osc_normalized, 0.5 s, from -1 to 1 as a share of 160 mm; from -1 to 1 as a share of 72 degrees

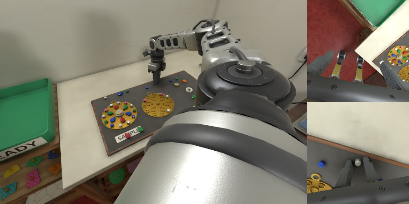R 379 -625 806, 0 0 -100, 0 -100 0, 26. L 462 -13 1089, 0 0 -100, 0 -100 0, 110. Base. Head -60 45. Camera 81 -70 1253, 35 -61 -71, -87 -50 0

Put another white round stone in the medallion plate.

[0.000, 0.000, 0.004, 0.000, 0.000, 0.000, 0.99, 0.000, 0.000, 0.000, 0.000, 0.000, 0.000, -1.00, 0.000, 0.000, 0.000, 0.000, 0.000]
